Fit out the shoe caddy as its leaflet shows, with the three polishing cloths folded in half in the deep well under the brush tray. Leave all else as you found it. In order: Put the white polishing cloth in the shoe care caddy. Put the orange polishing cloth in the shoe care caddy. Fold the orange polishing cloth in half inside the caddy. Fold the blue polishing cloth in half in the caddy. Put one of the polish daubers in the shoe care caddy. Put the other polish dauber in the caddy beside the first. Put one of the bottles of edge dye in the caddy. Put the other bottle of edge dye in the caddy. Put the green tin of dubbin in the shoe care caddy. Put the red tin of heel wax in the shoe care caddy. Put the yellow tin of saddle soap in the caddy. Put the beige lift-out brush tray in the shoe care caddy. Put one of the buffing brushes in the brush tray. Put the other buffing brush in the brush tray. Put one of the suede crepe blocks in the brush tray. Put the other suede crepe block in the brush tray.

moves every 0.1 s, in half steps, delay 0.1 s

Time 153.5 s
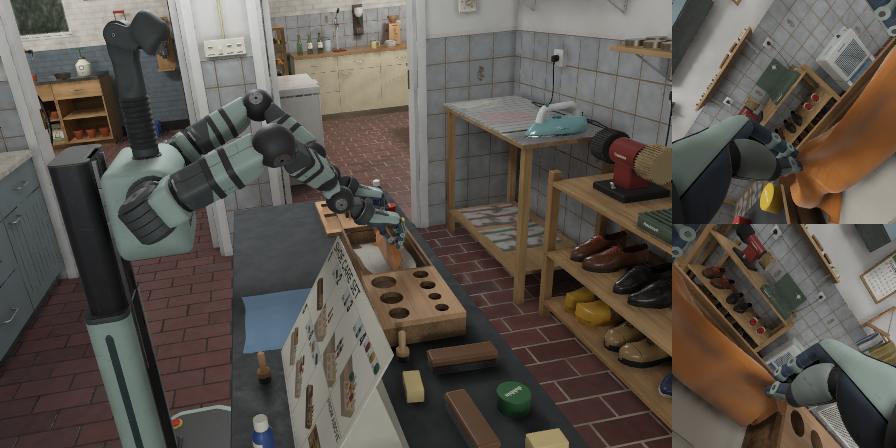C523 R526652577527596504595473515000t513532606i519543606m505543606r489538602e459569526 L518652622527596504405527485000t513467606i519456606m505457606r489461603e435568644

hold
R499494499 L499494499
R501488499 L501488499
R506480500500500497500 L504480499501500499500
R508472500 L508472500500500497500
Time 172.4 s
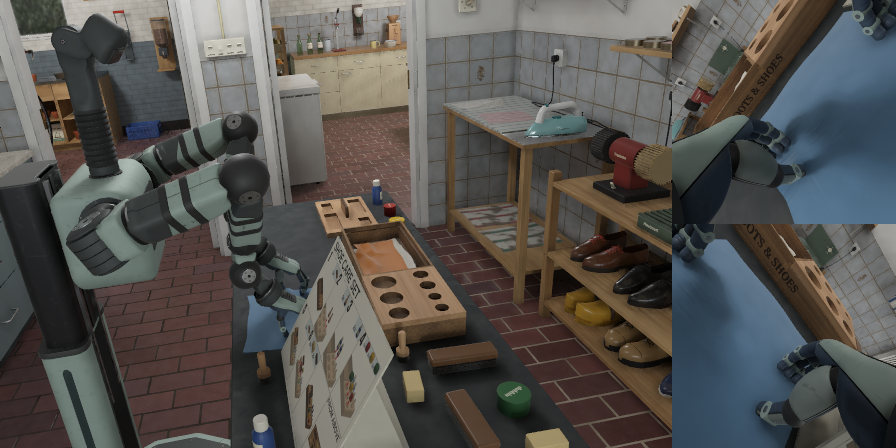C523 R462678519501600500599499517044t512511604i518568605m503568605r490568602e451573485 L454678564501600500401501483026t514471605i517433605m503432605r489432603e430573592

hold
Rt502508500
Rt502515501
Rt502517500
Rt502519499
Rt503522498
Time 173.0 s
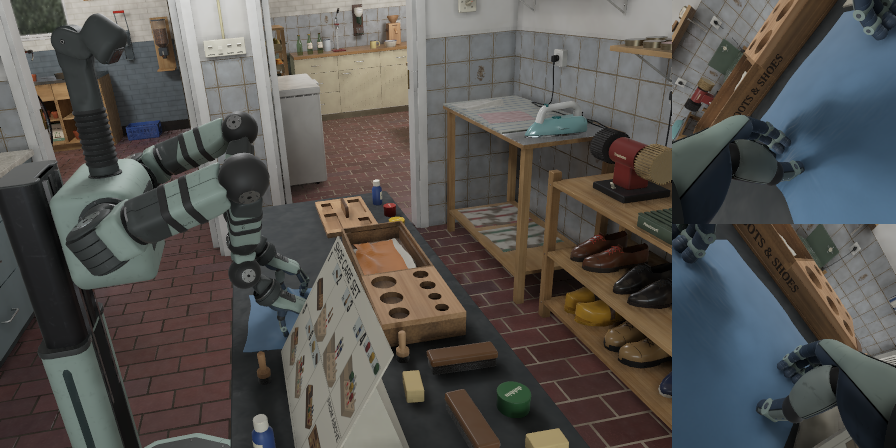C523 R462678519500600500599500517041t512514606i518568605m503568605r490568602e451572485 L454678564501600500401501483024t514469605i517433605m503432605r489432603e430573592

Rt503519498
hold
hold
hold
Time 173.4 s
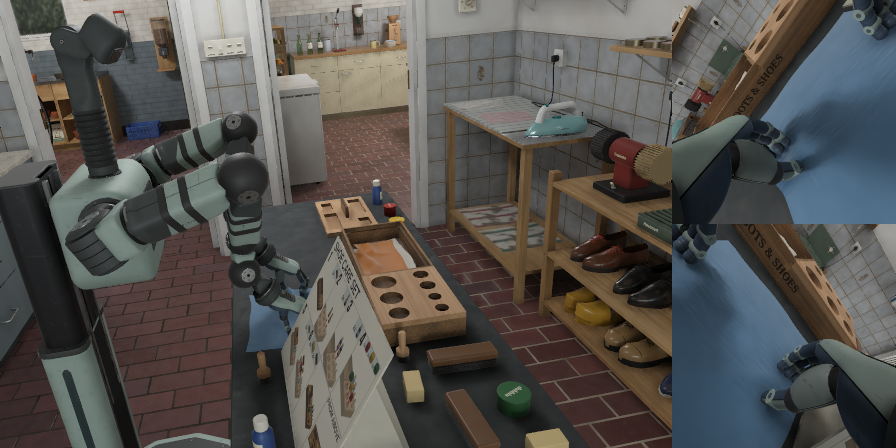C523 R461678519500600500598500517031t513525606i518568605m503568605r490568602e451572484 L454678564501600500401501483022t515468605i517433605m503432605r489432603e430574592

R503504500
hold
hold
hold
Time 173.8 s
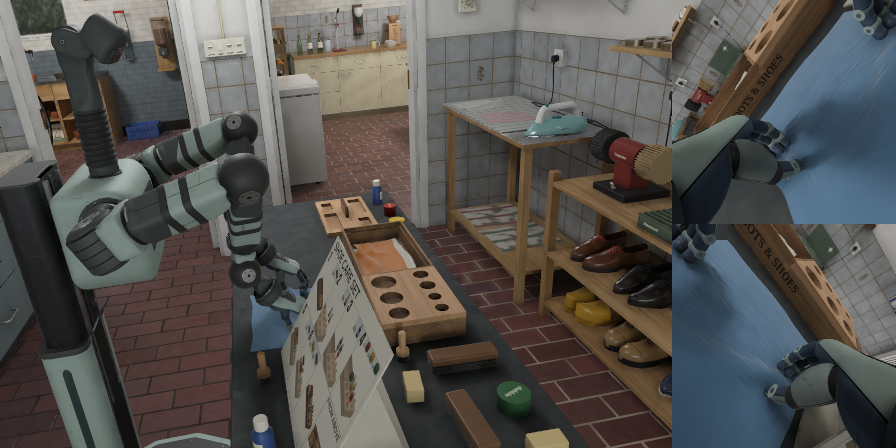C523 R462678519500600500599500517024t514531605i518568605m503568605r490568602e451572484 L454678564501600500401501483022t515468605i517433605m503432605r489432603e430573592

hold
Li500502500m500502500r500502500
Li501507501m500507501r500510500
Li501506501m499507502r499508501
Li501506501m499507502r499508501
Lt500498499i500507501m500508501r500508500
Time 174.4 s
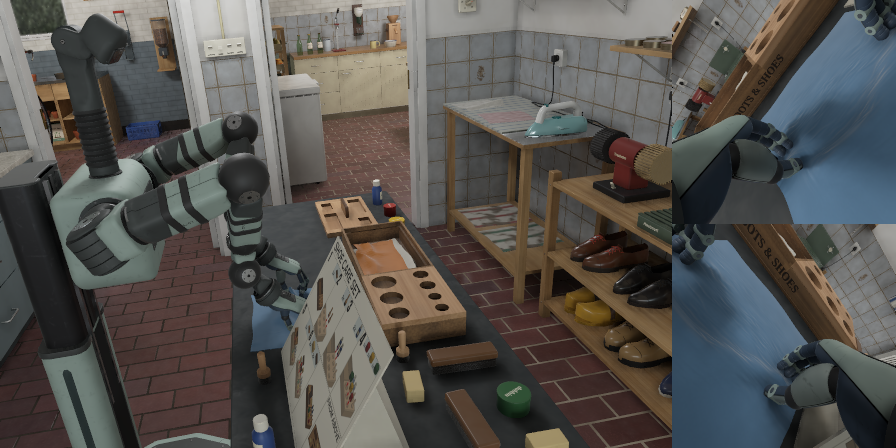C523 R462678519500600500599500517024t514531605i518568605m503568605r490568602e451572485 L455678564502600500401502483016t516466604i518438606m503437606r489440603e430574592

Li500507500m500509500r501509499
Li499509499m500510499r501509499
Li499509498m500510498r501506499
Lm501511498
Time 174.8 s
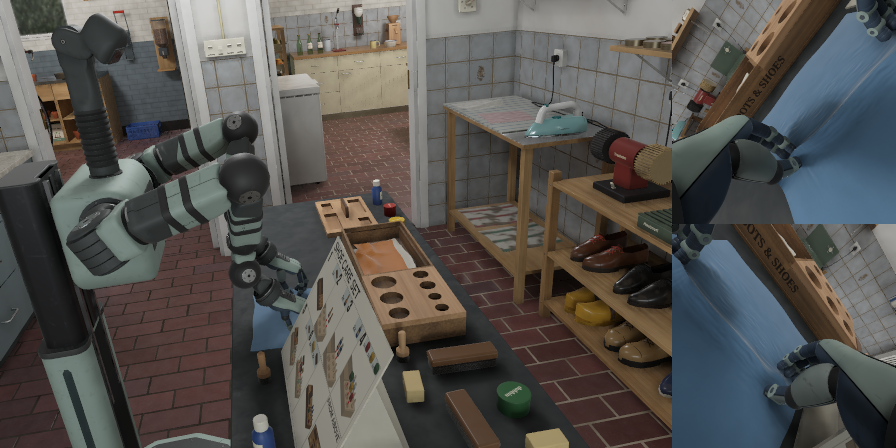C523 R462678519500600500599500517024t515531605i518568605m503568605r490568602e451572485 L455678564502600500401502483008t516465604i518447606m503441608r489449603e430573592

Lm501510498
hold
hold
hold
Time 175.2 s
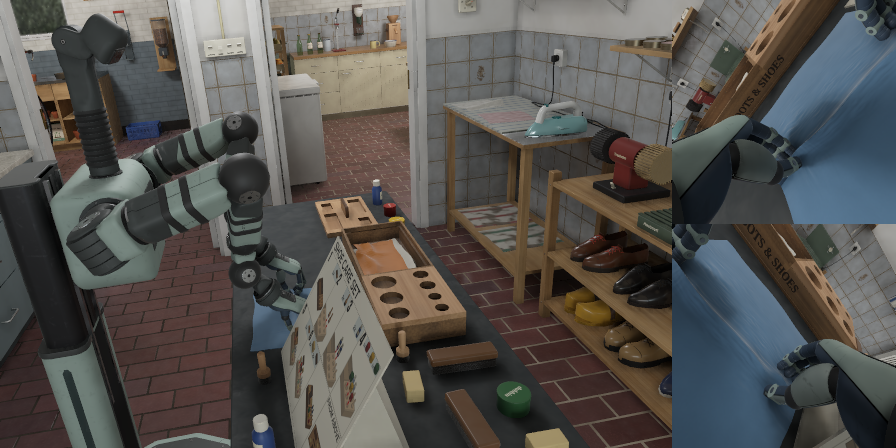C523 R462678519500600500599500517024t515531605i518568605m503568605r490568602e451572485 L455678564502600500401502483002t516465604i518449606m503450606r490451602e430573592

hold
Ri500491500m500492501r500491501
Ri501494501m499494502r498493502
Ri501494501m499493502r499493502
Ri500494501m500492501r500491500
Ri500494500m500492500r501490499
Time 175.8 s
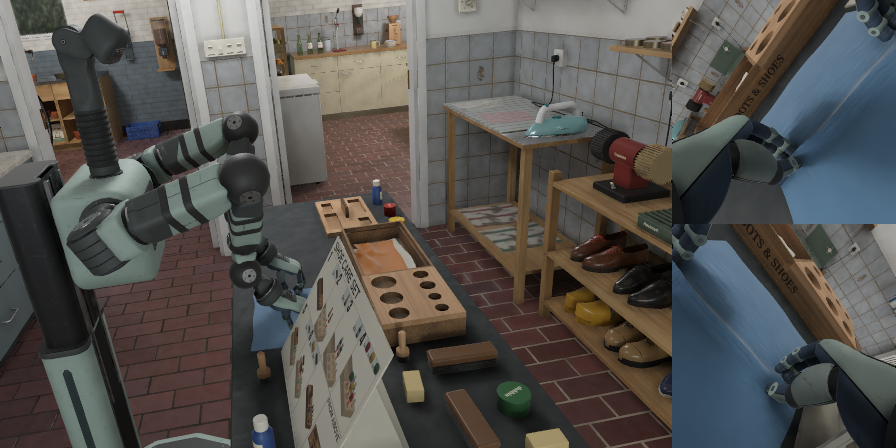C523 R463678520501600500599499517015t515534604i519562606m503562606r488561604e451572485 L455678564502600500401502483002t516465604i518449606m503451606r490451602e430573592

Ri499493500m501491499r501490498
Ri499492499m501490498r501492499
Ri499492499m501490498
Rm500490498
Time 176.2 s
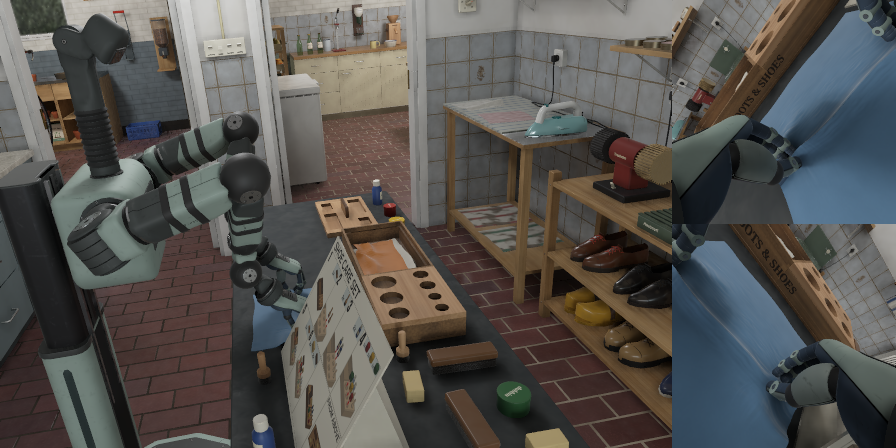C523 R463678520502600500599498517009t515536604i518555606m503559607r489552603e451572485 L455678564502600500401502483002t516465604i518449606m503451606r490451602e430573592

hold
hold
hold
hold
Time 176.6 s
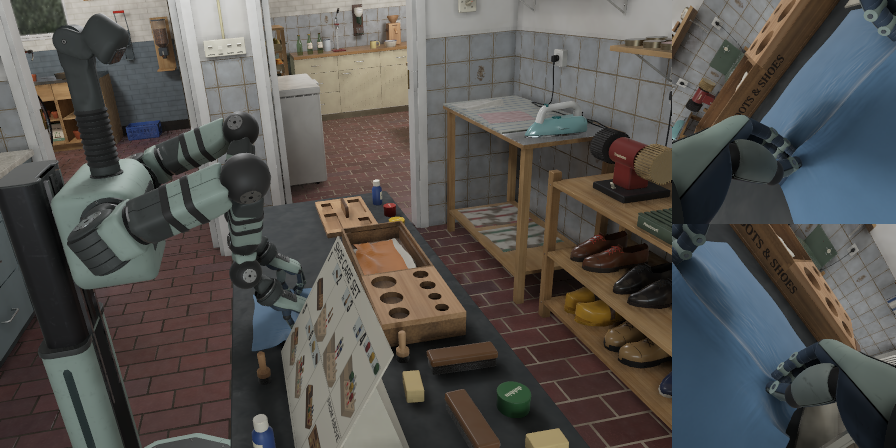C523 R463678520502600500599498517003t515535604i517550606m503551606r490548602e451572485 L455678564502600500401502483002t516465604i518449606m503451606r490451602e430573592

hold
hold
Rt498502500i500495499m500495499r500496500 Lt497500501i500505500m500505500r500504500
Rt497504500i500494499m500493499r500495500 L496502501t497499501i500506500m500506500r500505500
Rt498504500i500494500r500495500 Li500507499m500507499r500505500
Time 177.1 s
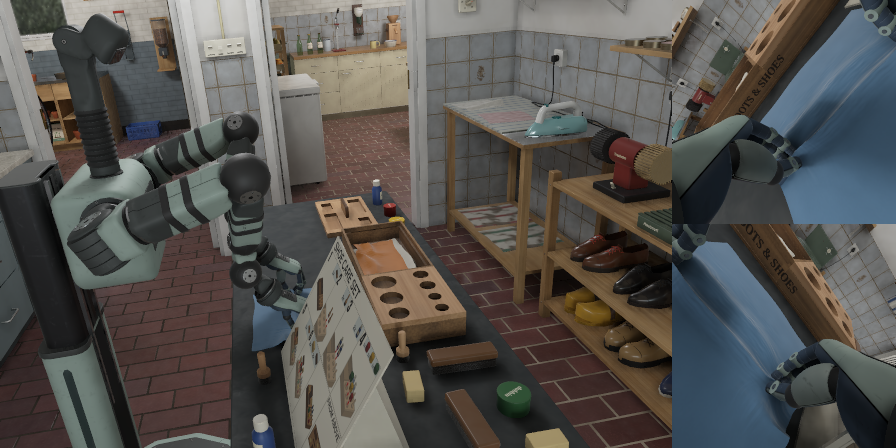C523 R463678520501600500599499517003t515535604i517549606m503550606r490548602e451572485 L455678564502600500401502483002t516465604i518449606m503451606r490451602e430573592

Ri500494500m501493499r500495500 Lt497496500i500504499m500508498r500505500
Rt499501499i500493499m501493499r500495500 Lt498497500i500503499m500508499r500505500
Rm501492499r500495500 Lt498498499i500504499m500506499r500505500
Ri500497499m500492499 Lt500485494i499512496m501506496
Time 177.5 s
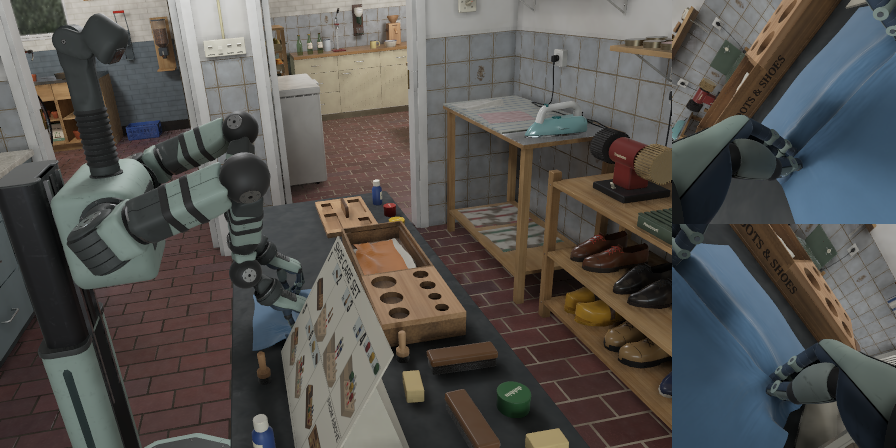C523 R463678520501600500599499517000t513534606i518546607m503546607r490541602e451572485 L455677564502600500402502483000t514466606i518451606m503455607r490458602e430573592

Rt501517494i499490496m500495497 Lt502472487i498519493m501510494
Rt503530487i498484493m501493495 Lt503464479i498523489m502512492
Rt505539479i497479489m501491493 Lt503464480
R496504498 Lm502508495
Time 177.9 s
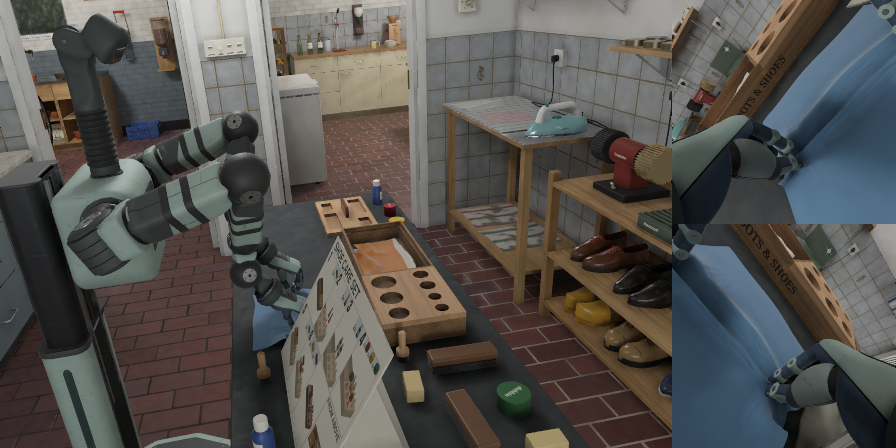C523 R463678520501600500599498517000t513532605i518543606m503543606r490538602e451572485 L455677564502600500402502483000t516464605i521454606m502460604r490462602e430573592

Rt504536480 L496506498m502507496
R499504499 L496506501
hold
L496506501
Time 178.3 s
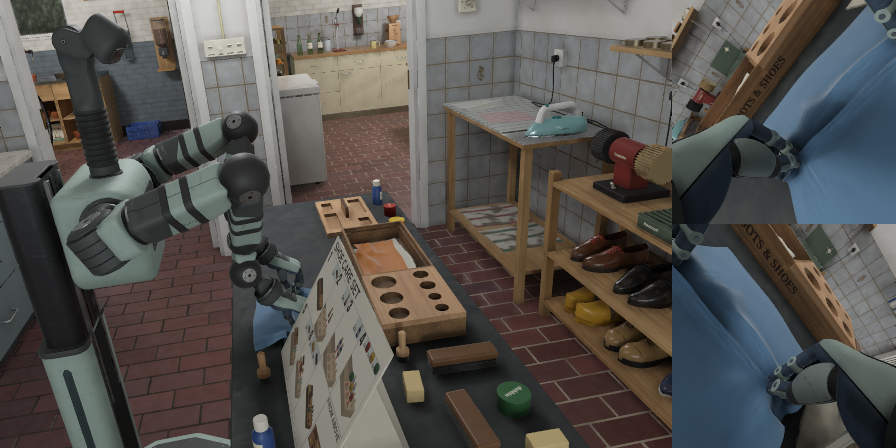C523 R463678520501600500598499517000t514535605i519544606m502541604r490538602e451572485 L455677564502600500402502483000t515462605i519453606m504460604r490462602e430573592

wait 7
R499502499 L496504501
R499500499
R499498499 L497500500
R499494499 L496496501
R499490499 L496494501
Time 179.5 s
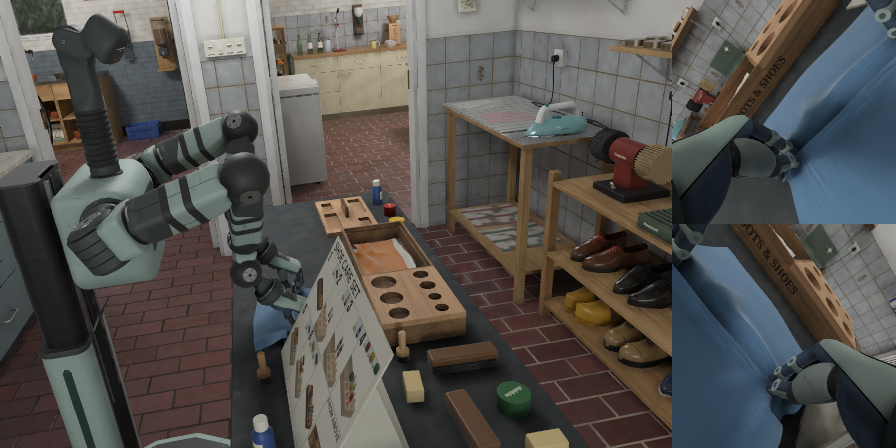C523 R463678520501600500599499517000t514535605i519545606m502540604r490538602e451572485 L455677564502600500402502483000t515462605i519453606m505460604r490462602e430573592

R499488499 L496490501
R497488497t503535480 L497486500
R499488499 L499486501
R497486500 L499488501
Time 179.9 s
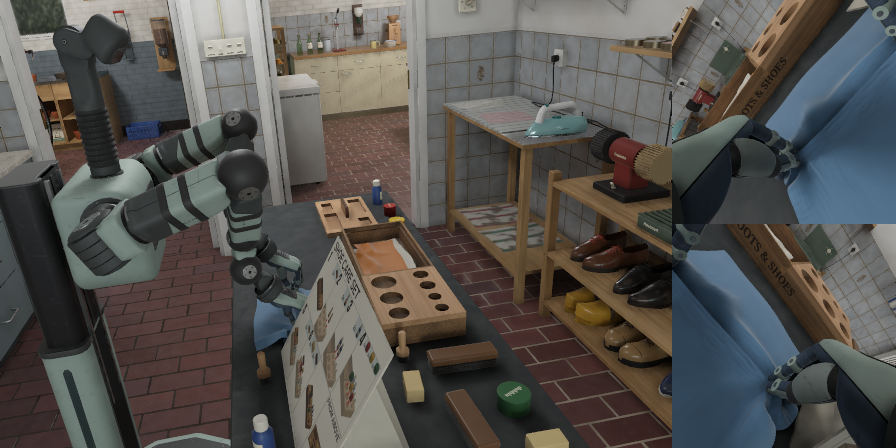C523 R463675520501600500599499517000t514535605i519545606m502540604r490538602e450570484 L455675564501600500401501483000t515462604i519453606m505460605r490462602e429571593

R497488500 L499488501
R497490500 L499488501
R497490500 L497490503
L496494501
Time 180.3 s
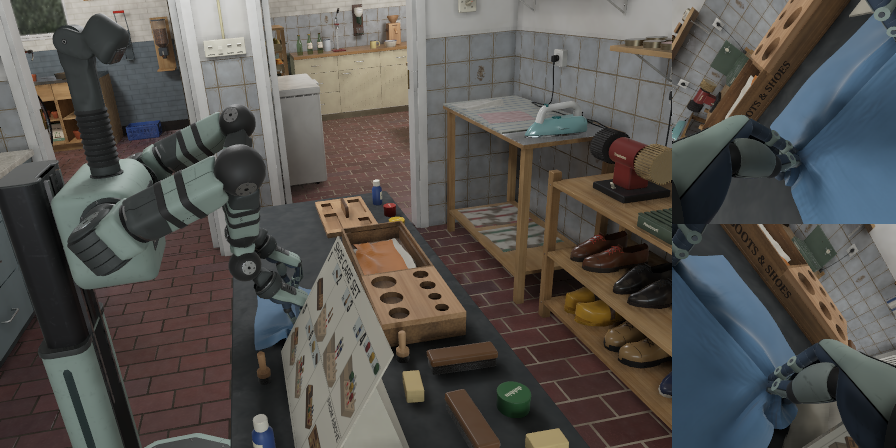C523 R463673520501600500599499517000t514536605i519545606m502540604r490538602e449568484 L455673564501600500401501483000t515462604i519453606m505460605r490462602e428569593

R499496499 L497496500
hold
hold
hold
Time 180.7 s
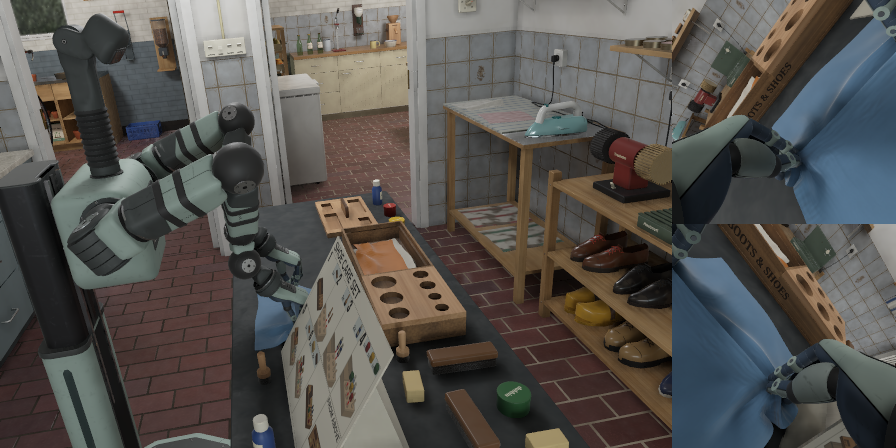C523 R463672520501600500599499517000t514536605i519545606m502540604r490538602e449567483 L455672564501600500401501483000t515462604i519453606m505460605r490462602e428568593

L497502503
L497504503
L497506500501500499500
L497508500500500497500
L496512501500500497500
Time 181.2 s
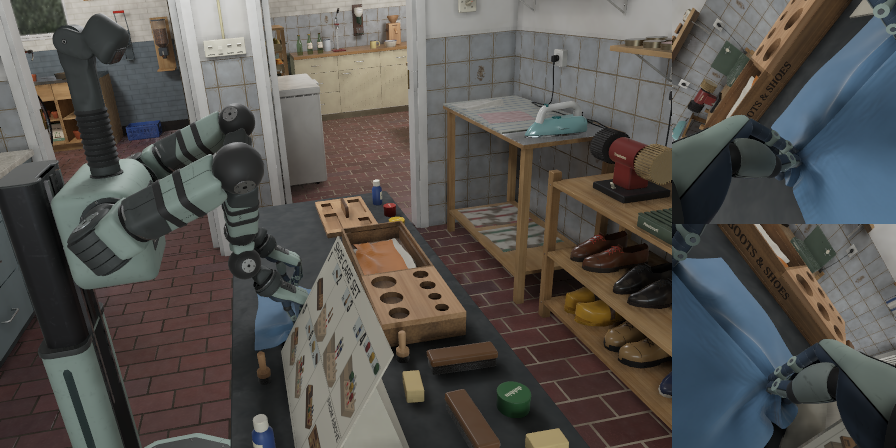C523 R463672520501600500599499517000t514536605i519545606m502540604r490538602e449567483 L455673564502600500401502483000t515462604i519453606m505460605r490462602e428569593

L496514501502500496500
L496514501502500496500
L496514501502500496500
L499512501502500496500
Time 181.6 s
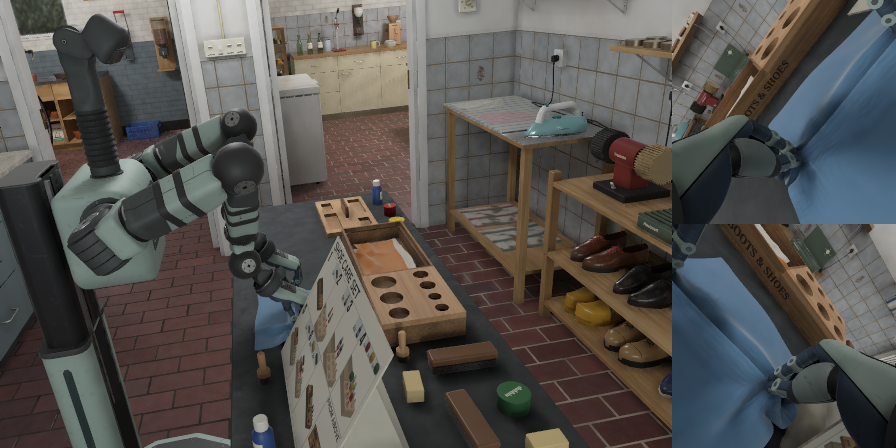C523 R463672520501600500599499517000t514536605i519545606m502540604r490538602e449567483 L455675564504600501402504483000t515462604i519453606m505460605r490462602e430571591

L499512501
L496508501500500497500
L496506501
L497506503
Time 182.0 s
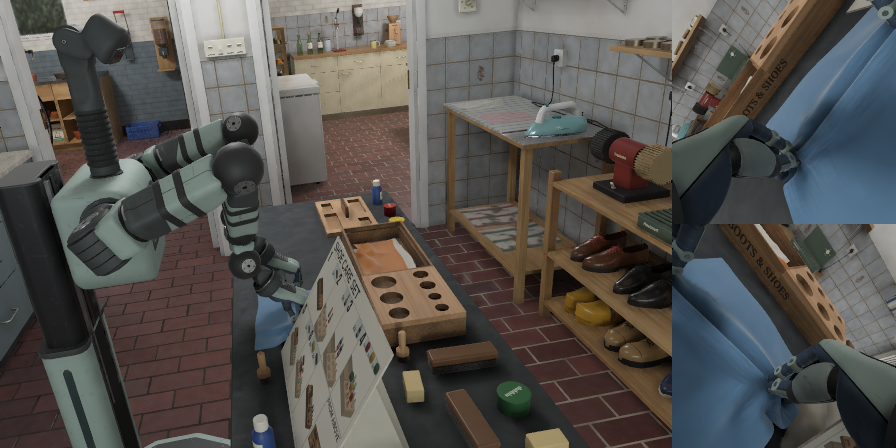C523 R463672520501600500599499517000t514536605i519545606m502540604r490538602e449567483 L455677564506600501402506483000t515462604i519453606m505460605r490462602e431573589

L497506503
hold
hold
Lt496497498i499494501m499493500r501493500
Lt495505500
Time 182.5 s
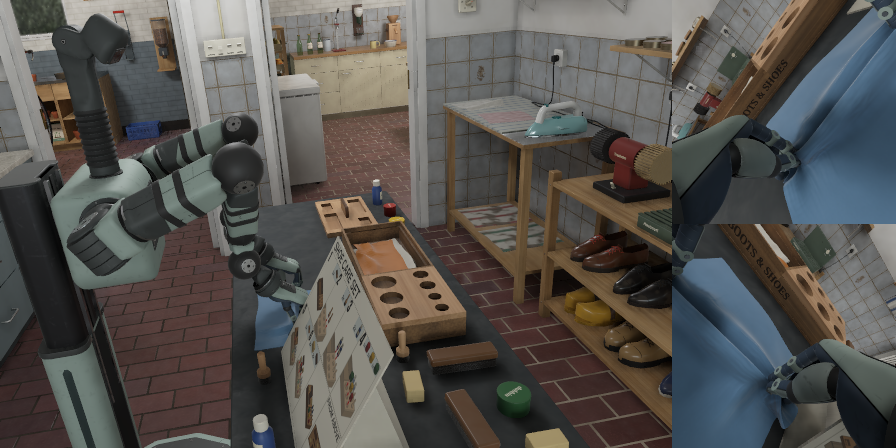C523 R463672520501600500599499517000t514536605i519545606m502540604r490538602e449567483 L455677564507600501402507483000t515462604i519453606m505460605r490462602e431574589

Li498494500
Li499494500m500493499r501494500
Li500494500m500493500r500494500
Li500494500m500492500r500494499
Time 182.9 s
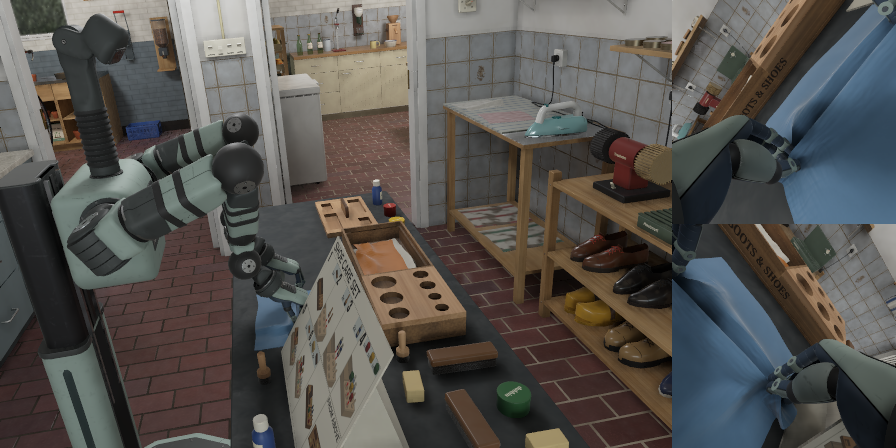C523 R463672519501600500599499517000t514536605i519545606m502540604r490538602e449567483 L455678564507600501402507483004t512466604i517446607m504452603r491453602e431574589

Li500494500m500490502r500493500
Li500494499m500490501r500492500
Li500494499m500490501r499491501
Li500493499m500490500r499490501
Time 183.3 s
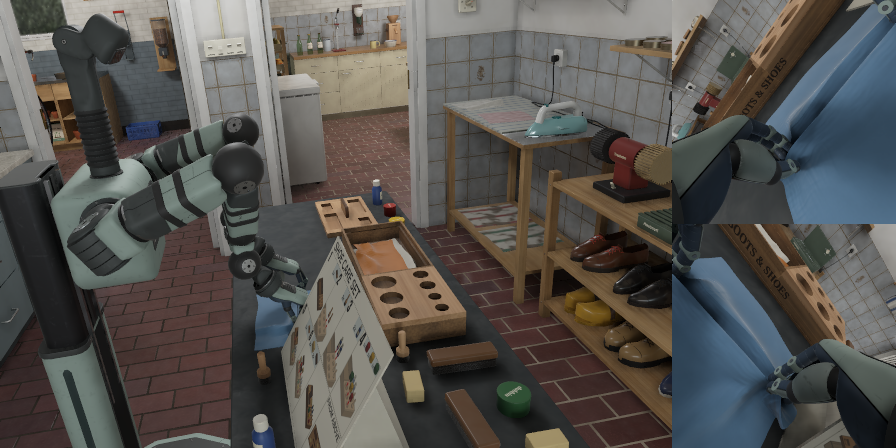C523 R463672519501600500599499517000t514536605i519545606m502540604r490538602e449567483 L455678564507600501402507483013t511466604i517440606m504440605r491445602e431574589

Li500491499m500491500r499490500
Lr500490500
Lr500492499
hold
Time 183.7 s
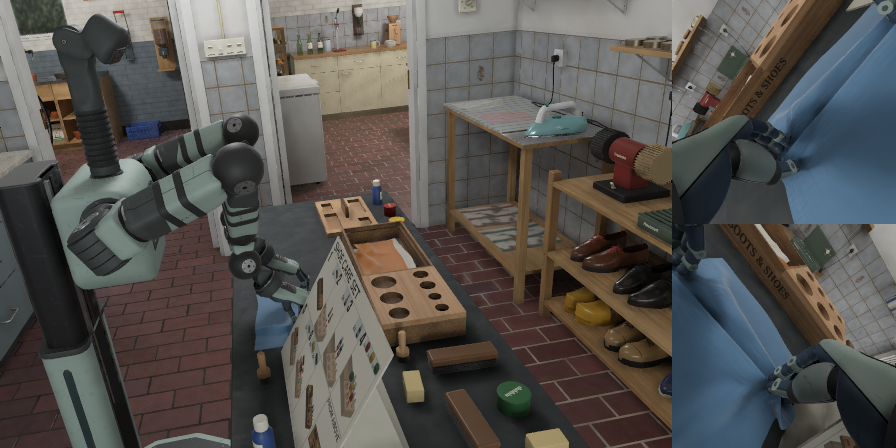C523 R463672519501600500599499517000t514536605i519545606m502540604r490538602e449567483 L455678564507600501402507483022t511466604i517432605m504431605r490433602e431574589

hold
hold
L499500501500500503500
L499500501498500507500
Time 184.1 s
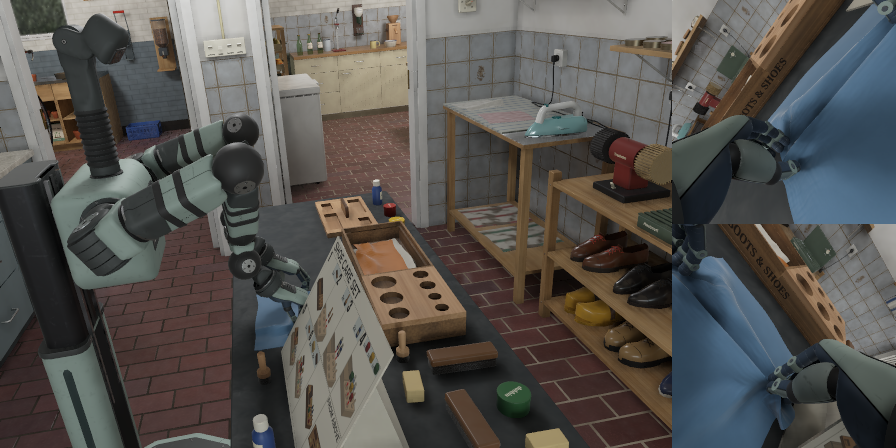C523 R463672519501600500599499517000t514536605i519545606m502540604r490538602e449567483 L455678564507600501402507483023t511466604i517431605m504430605r490429602e431574589

L499500501498500507500
L499500501498500507500
L497500500500500506500
L497502500500500503500
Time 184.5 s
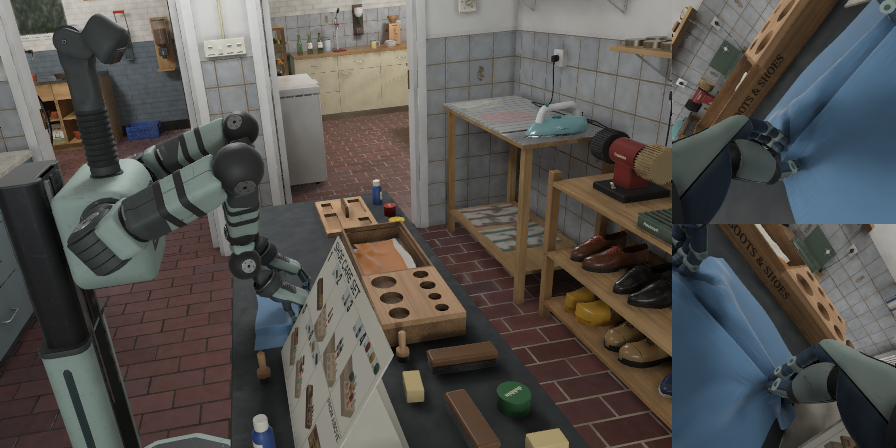C523 R463672519501600500599499517000t514536605i519545606m502540604r490538602e449567483 L455678564501600500401501483023t511466604i517431605m504430605r490429602e430573592

L497502500500500503500
hold
hold
L497502500500500497500
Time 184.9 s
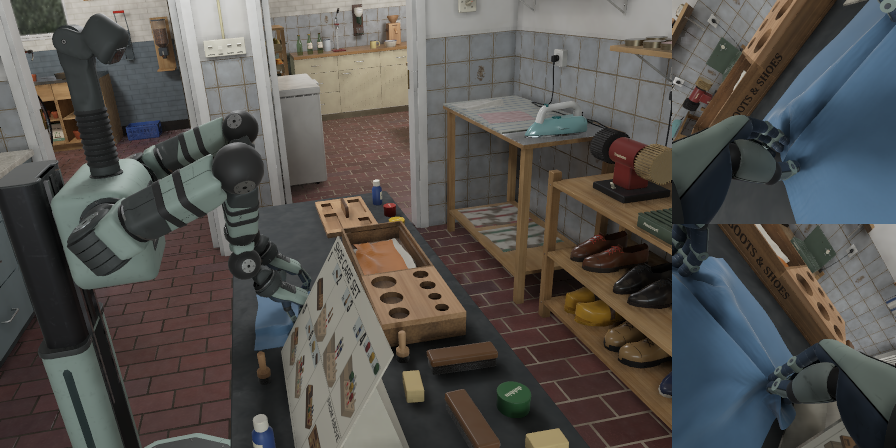C523 R463672519501600500599499517000t514536605i519545606m502540604r490538602e449567483 L455678564500600500401500483023t511466604i517430605m504430605r490429602e430573593

hold
L494502500502500493500
L493502501503500489500
L492502500503500486500e506518475
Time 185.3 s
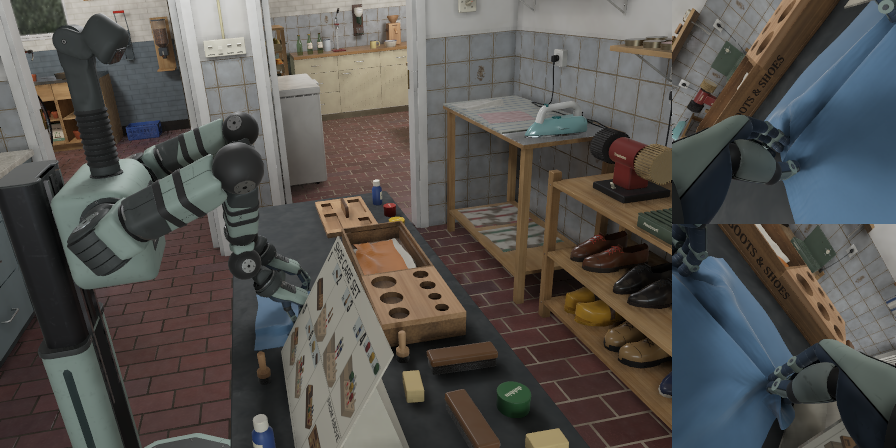C523 R463672519501600500599499517000t514536605i519545606m502540604r490538602e449567483 L455678564504600501402504483023t511465604i517430605m504430605r490429602e430573591

L490502498502500484500
L487502498502500487500
L486502500500500492500
L484500498500500494500
